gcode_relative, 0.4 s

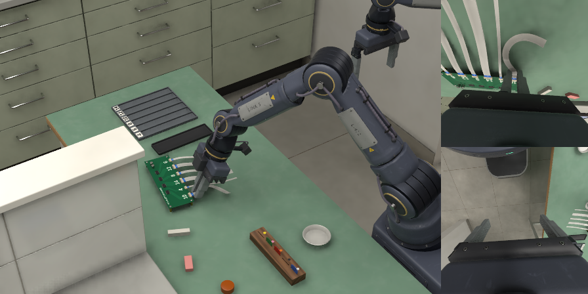R 372 66 284, 0 0 -100, 0 100 0, 110. L 463 543 23, 9 40 -91, -99 16 -2, 10. Camera -756 1224 1347, 65 -40 -64, -53 -85 -1

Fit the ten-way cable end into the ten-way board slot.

T1 G91 G1 X-0.2 Y-0.8 Z0.1
T2 G91 G1 X0.9 Y0.0 Z0.0 A-0.1 B-0.1 C-0.1 S17.0
